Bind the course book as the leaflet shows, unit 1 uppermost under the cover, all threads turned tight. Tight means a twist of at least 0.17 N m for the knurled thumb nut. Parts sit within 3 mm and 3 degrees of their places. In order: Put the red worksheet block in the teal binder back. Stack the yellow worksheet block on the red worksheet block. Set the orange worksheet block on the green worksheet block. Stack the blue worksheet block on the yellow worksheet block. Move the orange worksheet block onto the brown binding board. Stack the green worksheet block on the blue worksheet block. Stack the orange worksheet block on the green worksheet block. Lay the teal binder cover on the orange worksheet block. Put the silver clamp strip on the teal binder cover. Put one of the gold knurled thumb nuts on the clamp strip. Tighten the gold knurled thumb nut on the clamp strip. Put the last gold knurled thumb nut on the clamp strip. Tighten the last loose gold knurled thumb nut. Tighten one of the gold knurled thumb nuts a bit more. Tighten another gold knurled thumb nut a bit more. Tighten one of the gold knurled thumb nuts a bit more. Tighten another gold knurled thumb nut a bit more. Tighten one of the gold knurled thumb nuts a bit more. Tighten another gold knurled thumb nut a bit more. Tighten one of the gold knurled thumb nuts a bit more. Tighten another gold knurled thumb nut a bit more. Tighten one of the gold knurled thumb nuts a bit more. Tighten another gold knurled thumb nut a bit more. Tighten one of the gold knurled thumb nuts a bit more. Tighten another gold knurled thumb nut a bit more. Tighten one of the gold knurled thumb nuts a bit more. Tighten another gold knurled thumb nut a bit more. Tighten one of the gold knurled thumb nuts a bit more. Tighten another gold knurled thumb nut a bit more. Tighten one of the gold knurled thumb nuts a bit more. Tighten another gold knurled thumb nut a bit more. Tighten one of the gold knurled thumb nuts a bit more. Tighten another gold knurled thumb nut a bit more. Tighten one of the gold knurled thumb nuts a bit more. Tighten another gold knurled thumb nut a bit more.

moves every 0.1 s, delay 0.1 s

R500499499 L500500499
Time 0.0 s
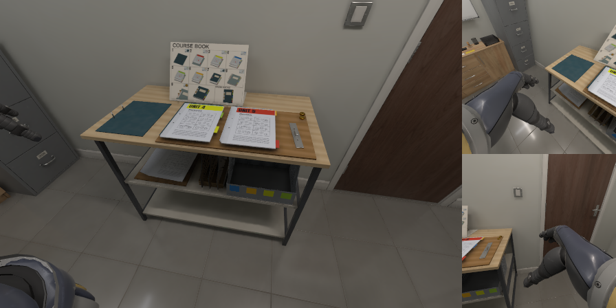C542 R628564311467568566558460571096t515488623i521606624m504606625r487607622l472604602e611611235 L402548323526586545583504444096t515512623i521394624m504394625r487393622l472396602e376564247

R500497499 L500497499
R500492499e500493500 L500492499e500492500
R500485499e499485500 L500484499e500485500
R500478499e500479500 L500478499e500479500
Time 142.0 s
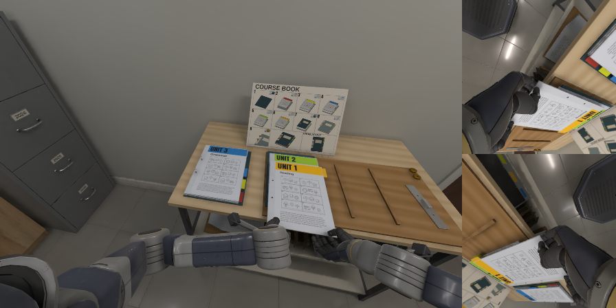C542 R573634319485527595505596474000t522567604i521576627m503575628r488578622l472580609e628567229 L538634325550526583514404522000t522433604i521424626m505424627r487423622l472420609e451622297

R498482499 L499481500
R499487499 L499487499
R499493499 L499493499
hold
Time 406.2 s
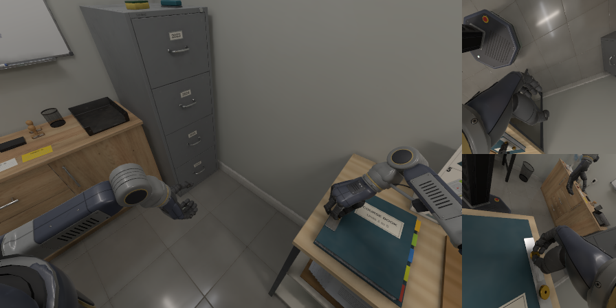C542 R587637329500600500400500494007t516537623i524557624m505561625r490541558l479540553e617591260 L467624340550543575517410540047t515484624i521422625m504422625r487422622l472420609e386593273

R500505500500544500500t503519492i498493497r499501499l500501499e505518459
R500505500500545500500t503518493m500488495l500501499e502517460
R501505500500546500500t504517493r500501499e499517462
R501505500500546500500i499494498m500489495r500501499l500501499e497516466
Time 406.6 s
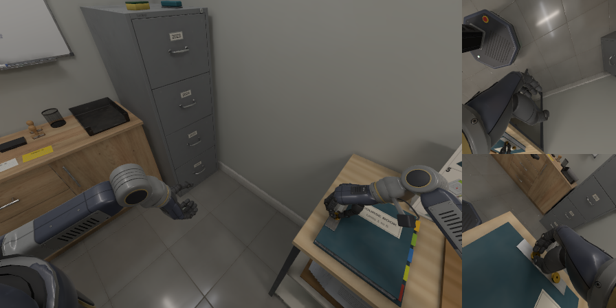C541 R587637329501600500416501554007t512537622i523557623m506562625r490542557l478541551e619598245 L467624340550543575517410540047t515484624i521422625m504422625r487422622l472420609e386593273

R502505500500546500500e495514471
R502505500501543501500r500501499e494513479
R502505500501527501500t507516494
R502505499500510500500
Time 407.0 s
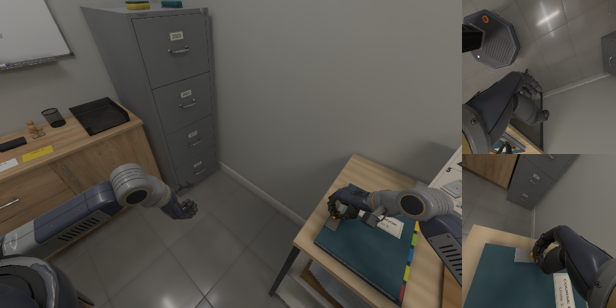C541 R587637329500600500464500593006t510538622i524556623m506562625r490543556l478542551e618603233 L467624340550543575517410540047t515484624i521422625m504422625r487422622l472420609e386593273

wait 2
Rt507515495i498496498
Rt507509497i499499499m500493497r500499502l500499501
Rt506498501i500506501m500500499r500499504l501499503
Rt506490502i501510502m500504500r500498508l501498507
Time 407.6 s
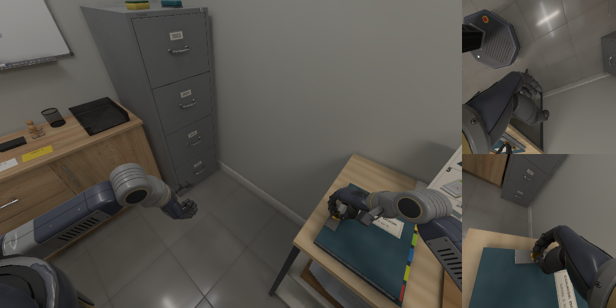C541 R587637329500600500467500594007t510538622i524558623m506562625r490542557l478541552e617604233 L467624340550543575517410540047t515484624i521422625m504422625r487422622l472420609e386593273

Rt505488503i500510502m500505501r500499505l501498505
Rt505487503i500508501m500505501
R499504498t505485503i500502500m500502500r500500502l500500502
R499501497t505484504r500499503l500500502
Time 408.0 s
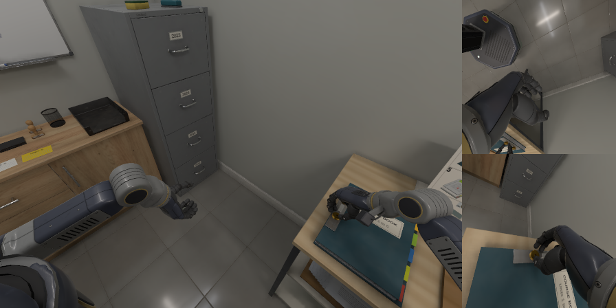C542 R587637329500600501467500594017t513536622i524568625m506567625r490541563l479539557e617604232 L467624340549543575517410540047t515484624i521422625m504422625r487422622l472420609e386593273

R500498497499499500500t505484504i500499500r500500502
R505492503500493500500t501497501r500500502l500500502
R509489509500483500500t498504499
R514493515500471500500t498506499
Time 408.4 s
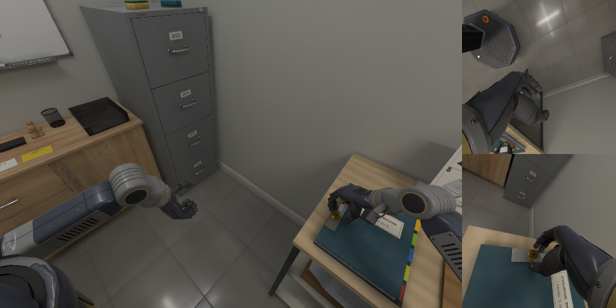C542 R589634331501600500456501590030t517522625i524567625m506567625r490540566l478539560e619601235 L467624340549543575517410540047t515484624i521422625m504422625r487422622l472420609e386593273

R519497519500462500500t498505499
R521499521500459501500
R520499521501460501500
R516498517501468500500
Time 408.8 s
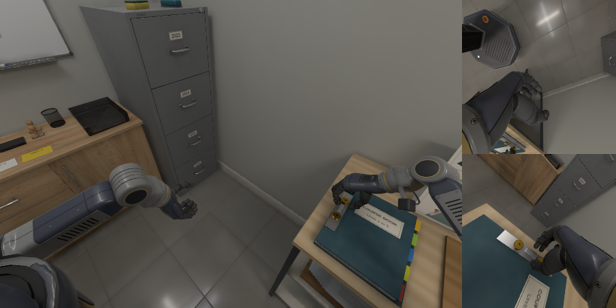C542 R597634339500600499413500550026t515526624i524567625m506567625r490540566l478539560e618593254 L466624340549543575517410540047t515484624i521422625m504422625r487422622l472420609e386593273

R511498512501477499500e492480536
R506499506501487499500
hold
hold
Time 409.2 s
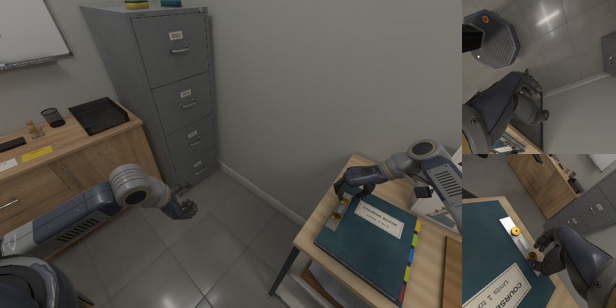C542 R600634343500600500404500530025t515527624i524567625m506567625r490540566l478539560e616587263 L467624340549543575517410540047t515484624i521422625m504422625r487422622l472420609e386593272

R500500498500500500500
R500500499
hold
hold
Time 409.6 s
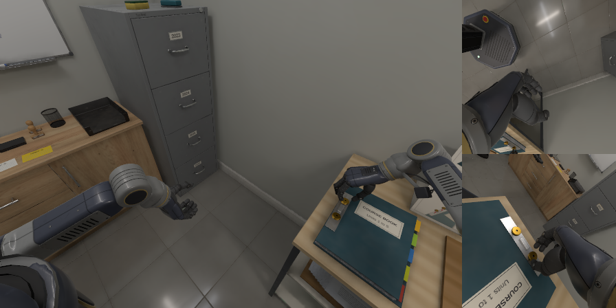C542 R600634343500600500404500529025t515527624i524567625m506567625r490540566l478539560e616587264 L466624340549543575517410540047t515484624i521422625m504422625r487422622l472420609e386593272

R500503499500495500500
R500508499500490500500
R500510499500492500500
R500508499
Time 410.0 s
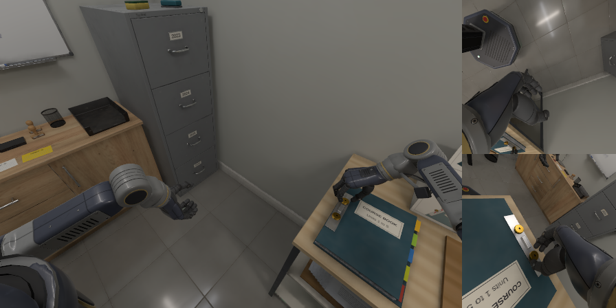C542 R600636343500600500402500521025t515527624i524567625m506567625r490540566l478539560e615587266 L466624340549543575517410540047t515484624i521422625m504422625r487422622l472420609e386593272

R500505499
hold
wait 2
Rt500504500i500495500m500496500
hold
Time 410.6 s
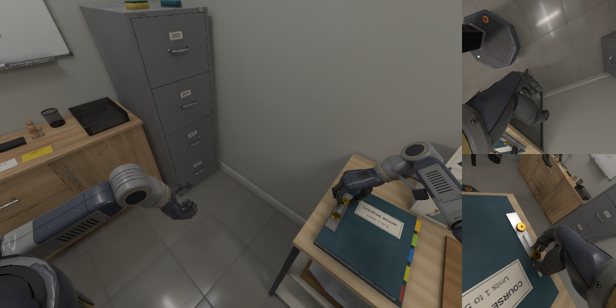C542 R601638343500600500402500520025t515527624i524567625m506567625r490540566l478539560e614588267 L466624340549543575517410540047t515484624i521422625m504422625r487422622l472420609e386593272

Rt500504500i500495500m500496500
Rt500499500i500495500m500495500
Rt501512497i499494498m500495498r500500499l501500499
Rt503526491i498489496m499490495r500500497l501500497
Rt504537483i497484493m499485492
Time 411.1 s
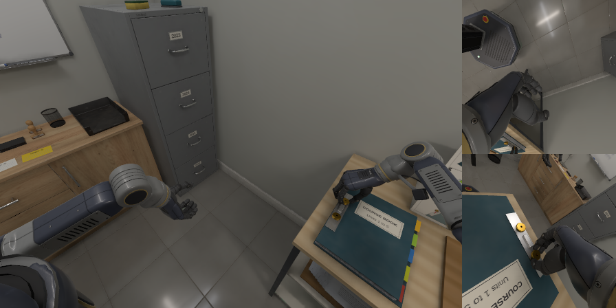C542 R601638343500600500402500520017t515530624i524562625m506562625r490540565l479539559e614588267 L467624340549543575517410540047t515484624i521422625m504422625r487422622l472420609e386593272

Rt503530488i498487495m500488494r500500497l501500497
Rt503524491i498489496m500490496r500500497l500500497
Rt504526489i497487495m500488494
Rt504527489r500500497l500500498
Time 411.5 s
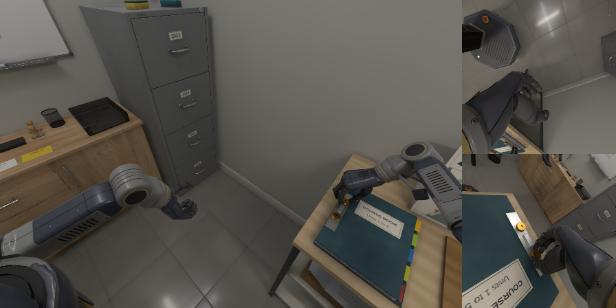C542 R601638343500600500402500520016t514531624i524562625m506562625r490540562l479539555e614588267 L466624340549543575517410540047t515484624i521422625m504422625r487422622l472420609e386593272

Rr500500497l500501498
Rt505528488i498486495l500501498
Rt505532486i498484494m499485493r500501498l500501498
R499499499500509500500t505533485l500501498
R499499499500528500500r499501498e510512472
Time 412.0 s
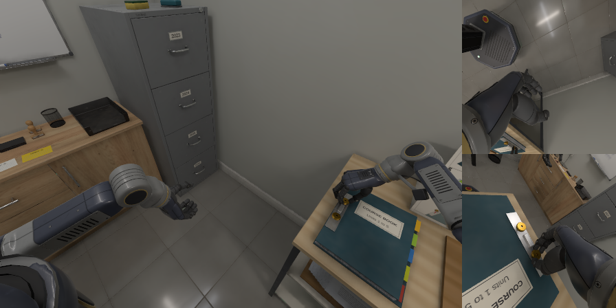C542 R601638343500600500402500521015t514531624i525562625m505562624r491541558l479541552e615589265 L466624340549543575517410540047t515484624i521422625m504422625r487422622l472420609e386593272

R499499498500543500500t506533485r499501499l500501499
R499500498500548500500
R499500499500548500500t507531486r500502499e507513462
R499500500501547500500
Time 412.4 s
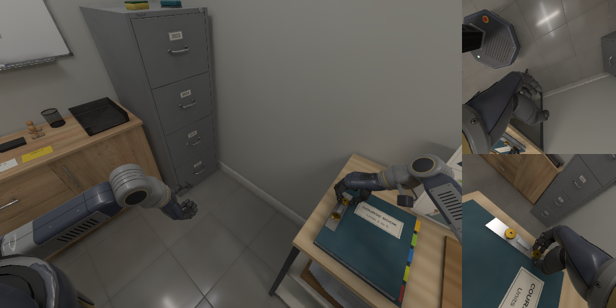C542 R601638343500600499433501574014t513532623i526561625m505563624r490542557l478542551e619596248 L466624340549543575517410540047t515484624i521422625m504422625r487422622l472420609e386593273

R499500500500547500500t507524491i496488496m501488495r500501499e496518479
R500500499500547500500t508522492i496489496m501489496
R500500500500541500500t510526490i496487495m500487494
R500500500501524500500t511529488i496486494m499485493
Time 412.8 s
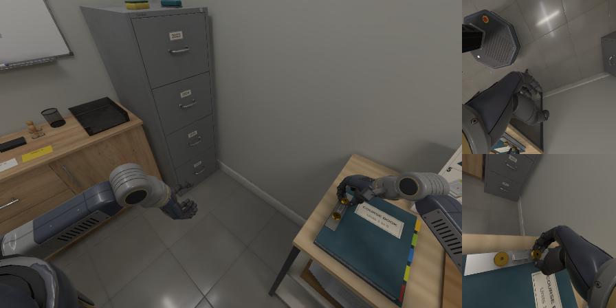C542 R600638343500600500488500599015t511532623i525561625m506563625r490543556l478542551e618601242 L467624340549543575517410540047t515484624i521422625m504422625r487422622l472420609e386593273

hold
R501500499t512529488
Rt513530487
Rt509520493i499490497m500490496
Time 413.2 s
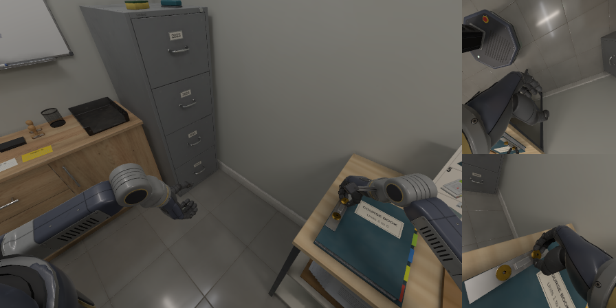C542 R600638343500600501508499600015t511532623i523561625m505563625r490543556l478542551e617602242 L467624340549543575517410540047t515484624i521422625m504422625r487422622l472420609e386593273

Rt501505499i500497499m500498499
R501500499499501500500t499499500i500501500m500501500
Rt499498500i499502500m500502500
Rt500497500i499503500m500503500
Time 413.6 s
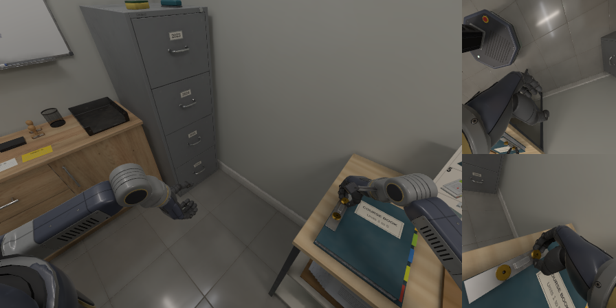C542 R600638343500600500509500600018t510530624i524562625m505564625r490543556l478542551e617602242 L467624340549543575517410540047t515484624i521422625m504422625r487422622l472420609e386593273

hold
R500499499500497500500m500501500
R499499499501489500500m500499500
R500499499501480500500
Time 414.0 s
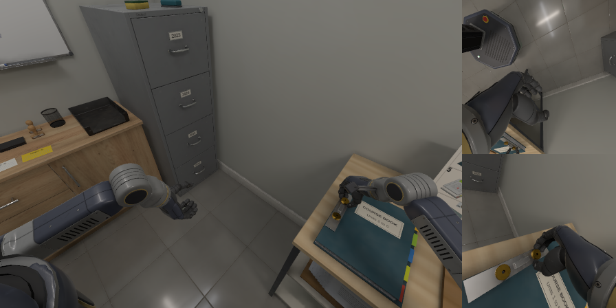C542 R601638343500600499505501600023t510528624i523566625m505567625r490543556l478542551e617602242 L467624340549543575517410540047t515484624i521422625m504422625r487422622l472420609e386593273

R500499499500470500500
R500499499500463500500
R500499499500460500500
R500499500500459500500
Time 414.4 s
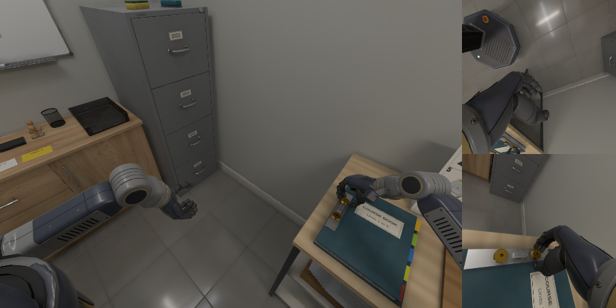C542 R601638343500600499466501594023t510528624i523566625m505566625r490543556l478542551e618599244 L467624340549543575517410540047t515484624i521422625m504422625r487422622l472420609e386593273

R499498500500459501500
R499498499500461501500e496484532
R500499499501466500500t502499500r500499502l500499502
R500499499501473500500t503499500m501501500r500499504l500499503
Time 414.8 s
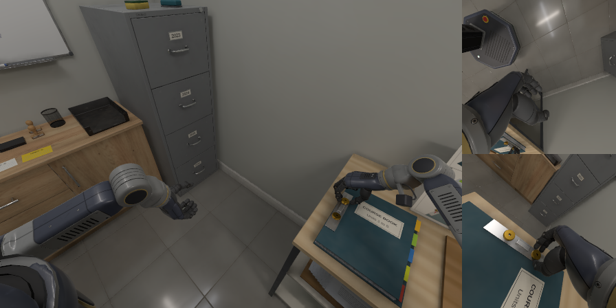C542 R600638343500600499418500558023t510528624i523565625m505566625r490543556l478542551e617594255 L466624340549543575517410540047t515484624i521422625m504422625r487422622l472420609e386593273

R499499499500485500500t504499500i500501500r500497505l501498506
Rr500499506
Rr500500504l500500503
Rr500500504l500500502
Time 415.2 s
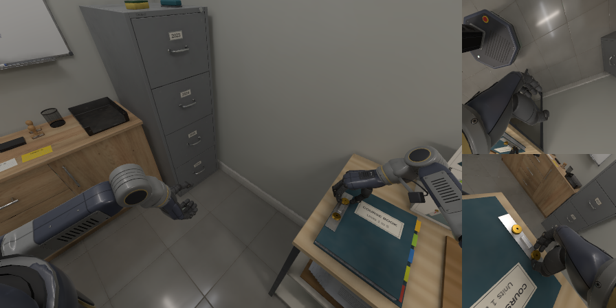C542 R600638343500600500407500536025t514527624i523566625m506566625r490540562l479540557e616591262 L466624340549543575517410540047t515484624i521422625m504422625r487422622l472420609e386593272

Rt501504500i500496500m500496500l500499503
Rt501509501
Rm500496500r500500501
Rt500497500i500496500m500501500
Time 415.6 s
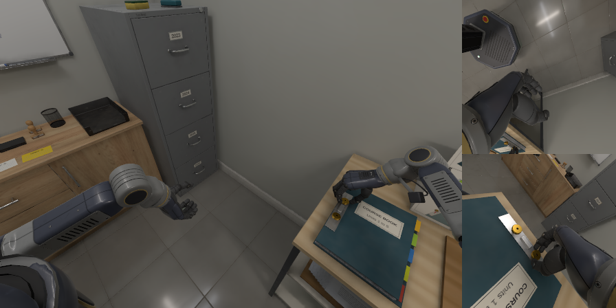C542 R600638343500600500407500536020t515529624i523564625m506564625r490540565l478539560e616591262 L466624340549543575517410540047t515484624i521422625m504422625r487422622l472420609e386593272

Rt501509497i500496499m500495498l501500499
Rt502523491i499490496m499489495r500500497l501500497
Rt504535485i498485494m499484493
Rt504535484i497484494m499484493r500500497l501500497
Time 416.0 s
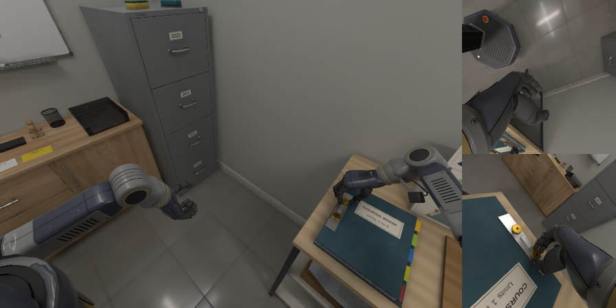C542 R601638343500600500407500536016t515531624i524562625m506562624r490540564l479539558e616591262 L466624340549543575517410540047t515484624i521422625m504422625r487422622l472420609e386593272

Rr500500497l501501497
hold
Rt503527488r500500497l500500498
Rt504526488i498488495r500500497l500500498
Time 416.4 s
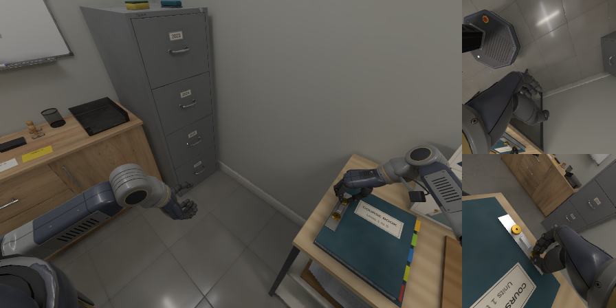C542 R601637343500600500407500536007t515538622i523558624m505561625r490540561l479540555e616591262 L467624340549543575517410540047t515484624i521422625m504422625r487422622l472420609e386593273

Rt503524488i499489495m500486493l500500498
Rt503523490i499490496m500487494r500501498l500501498
R500504499500506500500t503522490m500488494
R500505499500526500500t502521491i498491497r499501498l500501499e507511474
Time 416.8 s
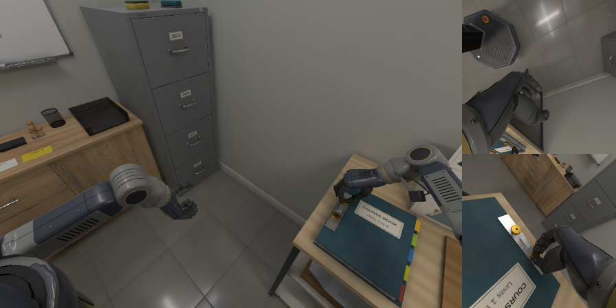C542 R601637343500600500408500539007t515538622i524558624m506561625r491541558l479540552e616591261 L467624340549543575517410540047t515484624i521422625m504422625r487422622l472420609e386593273

R500505499500544499500t503520491i498492497m500489494r499501499l500501499
R501505499500551500500t504519492m500489495
R501506500501551500500t506518493i498494498m499489495r500502499l500501499e493530468
R502505500501550500500e484536479
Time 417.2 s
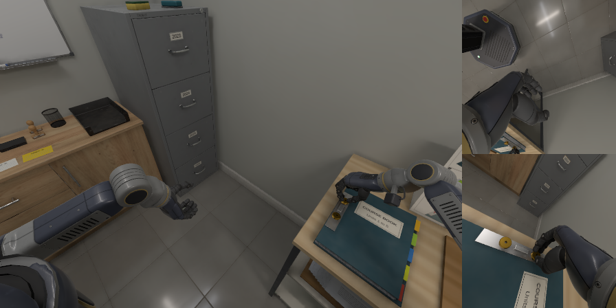C541 R600637343500600500454500589006t508538621i523556623m507562625r490542557l478541551e618600246 L467624340550543575517410540047t515484624i521422625m504422625r487422622l472420609e386593273

R503505500500547500500t509517493e484529488
R504505500500531500500e491515495
R504504499500513500500t511516494m500489496
R503504499500504500500
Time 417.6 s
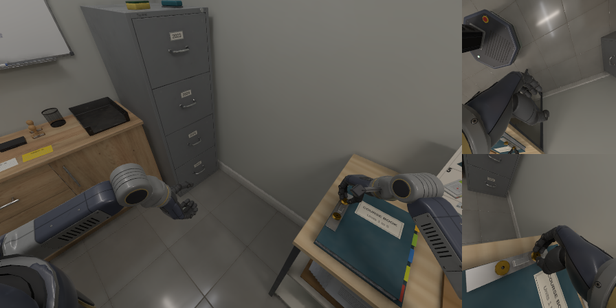C542 R601637344500600500497500600006t507538621i523556624m506562624r490543556l478542551e614607243 L467625340550543575517410540047t515484624i521422625m504422625r487422622l472420609e387593273

hold
R503505498i499495498
Rt510516494m499490496
Rt509511497i499498499m499493497r500499502l500499501
